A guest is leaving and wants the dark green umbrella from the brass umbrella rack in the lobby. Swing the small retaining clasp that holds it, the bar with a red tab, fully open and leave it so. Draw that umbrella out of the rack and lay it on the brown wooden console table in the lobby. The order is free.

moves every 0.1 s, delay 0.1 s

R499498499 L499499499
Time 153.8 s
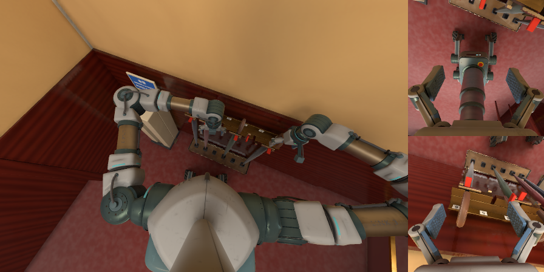C570 R593665297500600500401500512096e635589232 L509673317499600500599501488096e429614325 E506569

B498503497
B493511488
B487522475
B481533464
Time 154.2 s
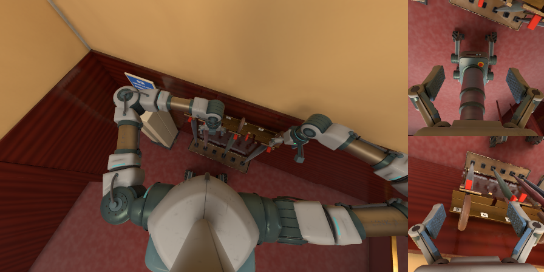C570 R591665296499600500401499512096e633588234 L508674317499600500599501488096e426614324 E506569

B476543455
B473550447
B470554442
B469556440
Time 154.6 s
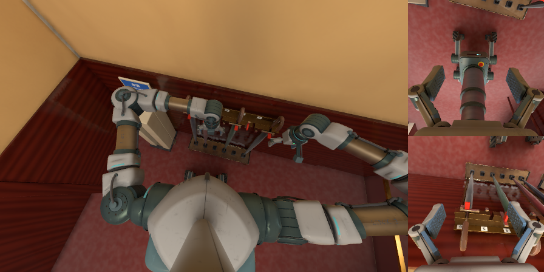C570 R590665297500600500401500511096e635587238 L507673317499600500599501488096e425614325 E506569

B470554440
B472551443
B475545450
B478538459
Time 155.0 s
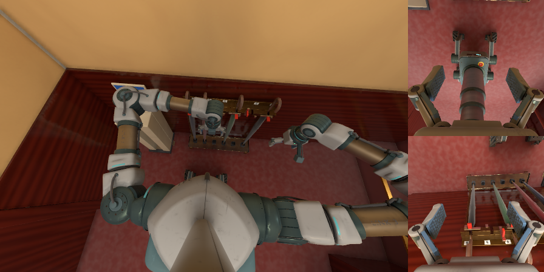C570 R593664297500600500401500512096e638588237 L509673317500600500599500488096e430614325 E506569

B483528468
B490517480
hold
hold
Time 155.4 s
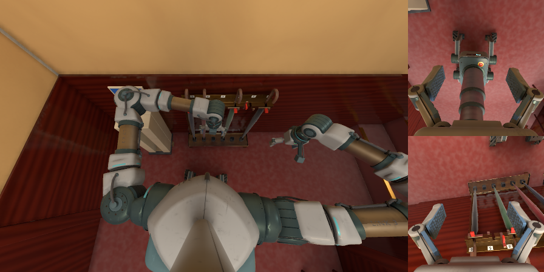C570 R594664297501600500401501512096e638589232 L511673317500600500599500488096e433614325 E506569

hold
hold
hold
L497498499
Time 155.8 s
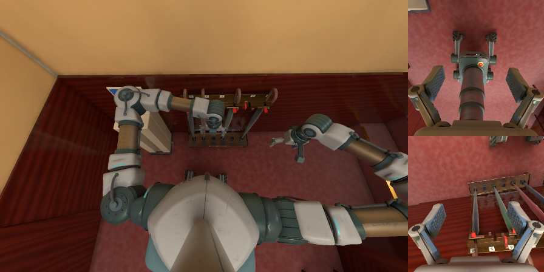C570 R593665297500600500401500512096e635589232 L510673317499600500599501488096e429614325 E506569

hold
hold
hold
hold
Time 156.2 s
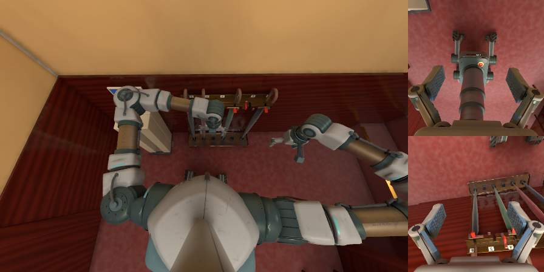C570 R593665297500600500401500512096e635589232 L510673317499600500599501488096e429614325 E506569

hold
R499501499 L499498499
R499504499e499502503 Le501503501
R499507499e499506503 Le501506502
R499510499e499510502 L499498499e501507503
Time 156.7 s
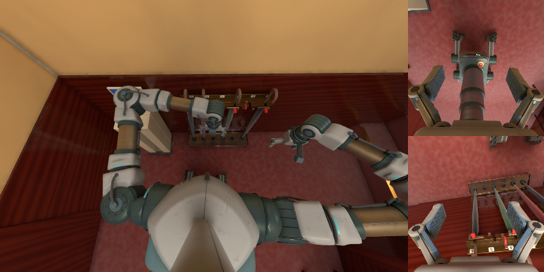C570 R593665296500600500401500512096e635588232 L510673317499600500599501488096e429614325 E506569

R499512499e499513503 L499497500e501508503
R499515499e500517503 Le501510504
R499516499500500500500e501520503 Le502510504
R499518499e501521503 Le502511504
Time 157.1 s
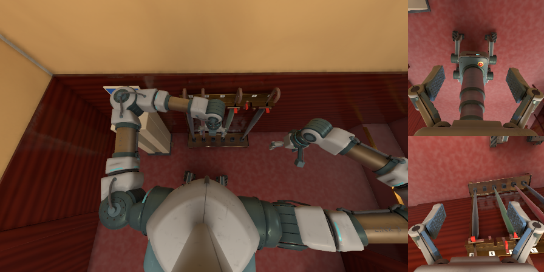C570 R592665292500600500401500512096e634588228 L509666312500600500599500488096e429611321 E506569

R499519499e501521504 Le502511504
R499519499e501521504 Le503511504
R500518499e501521503 L499498499e503511504
R500518499e501521503 Le503512505
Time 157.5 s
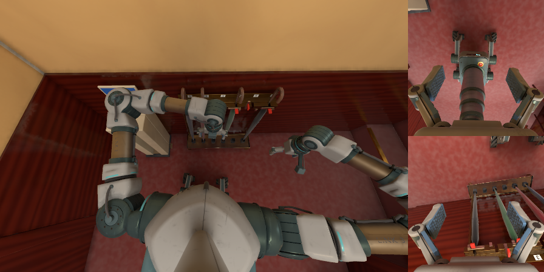C570 R591666286500600500401500512096e634589222 L508657306500600500599500488096e428607317 E506569

R499516499e501522503 L499499499e503512505
R499514499e501522502 Le503512505
R499512498e501521501 L499499499e503512505
R499509498e501517501 Le503510504
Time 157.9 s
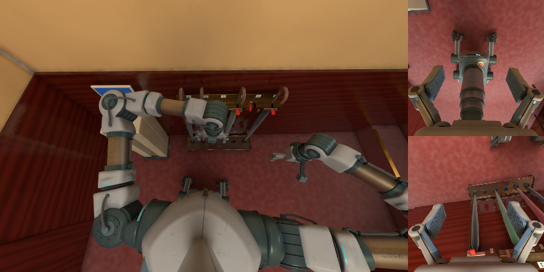C570 R590665278500600500401500512096e634589214 L507648298500600500599500488096e428602311 E506569

R500505499e501510502 L499499499e503506503
R500502499e500505502 L499500499e502504502
hold
L499500499
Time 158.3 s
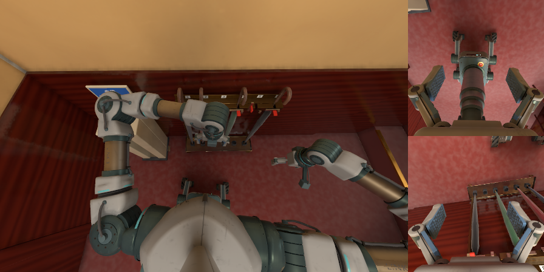C570 R590663274500600500401500512096e634589209 L507643294500600500599500488096e428600307 E506569

hold
hold
hold
E498499
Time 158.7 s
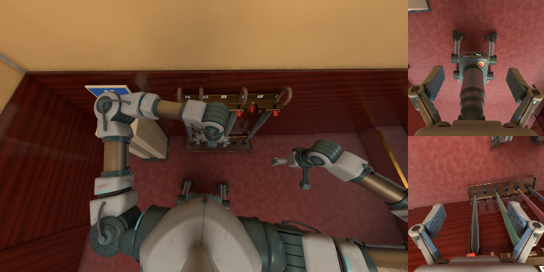C570 R590662273500600500401500512096e634589209 L507643293499600500599501488096e428599307 E506569

E485496
R499498498 E464489
E437481
E410472
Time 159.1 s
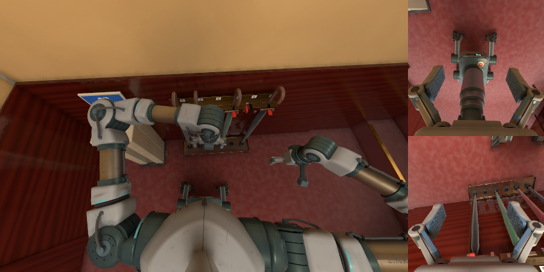C568 R584663284500600500400500499096e636590225 L499644293499600500600501501096e420600297 E499567

E384465
E363458
E345453
E333449
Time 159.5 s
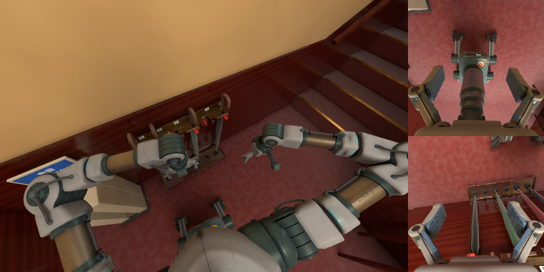C558 R546666320500600500415500447096e620592298 L468646284500600500585501553096e398603245 E467557

E327447
E325447
E330448
E341452
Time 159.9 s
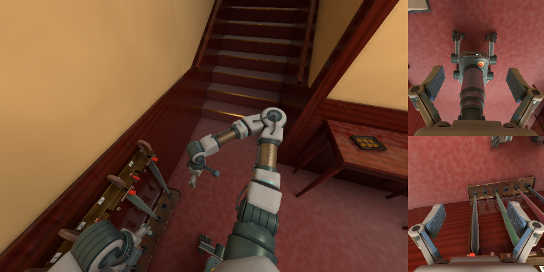C546 R482669329500600500466500406096e555596357 L443650253500600499534501594096e412607180 E430545

E357457
E378463
E403470
E431479
